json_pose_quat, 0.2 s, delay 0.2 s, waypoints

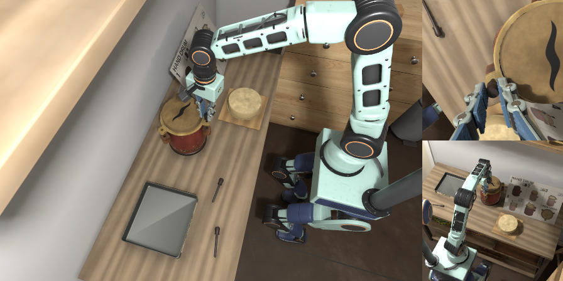R 515 12 237, 1 0 -100, 98 -22 1, 17. Base. Camera 344 481 950, 15 -46 -88, -96 -28 -2
{"arm": {"position": [0.515, 0.012, 0.237], "rotation": [0.004, 0.780, 0.626, 0.006], "gripper": 0.017}, "base": [0.000, 0.000, 0.000]}

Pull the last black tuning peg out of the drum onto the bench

{"arm": {"position": [0.515, 0.012, 0.244], "rotation": [0.004, 0.914, 0.406, 0.004], "gripper": 0.000}}
